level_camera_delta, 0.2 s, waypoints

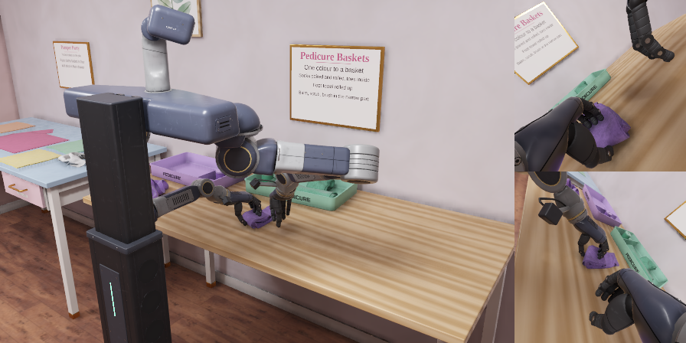R 52 663 1433, -1 100 0, -16 0 99, 28, tips 15 25 125, 21 68 125, 4 69 125, -13 69 121, -28 71 109. L -38 724 1594, 33 93 17, -79 37 -49, 48, tips 15 -15 124, 21 -78 125, 4 -79 125, -12 -79 122, -28 -81 109. Base. Camera 751, -1 32 95, 100 2 0

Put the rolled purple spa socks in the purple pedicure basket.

R500500500500500500501t500500500i500500500m500500500l500500500 L501503500500500500489t500494500i500505500m500505500r500505500l500505500 B500500500
